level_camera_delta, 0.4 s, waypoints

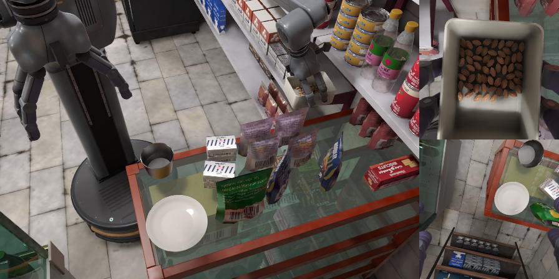R -245 434 445, 0 100 0, 82 0 58, 151, tips 22 -87 176, 22 87 176, -22 87 176, -22 -87 176. L 329 762 849, 39 92 9, 25 -1 -97, 94, tips 22 59 176, 22 -54 176, -22 -56 176, -22 58 176. Camera 884, 0 77 64, 100 0 0

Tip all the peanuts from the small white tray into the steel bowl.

R459482480500500500500 L414463491501504501485t500484500i500524498m500525498r500472498
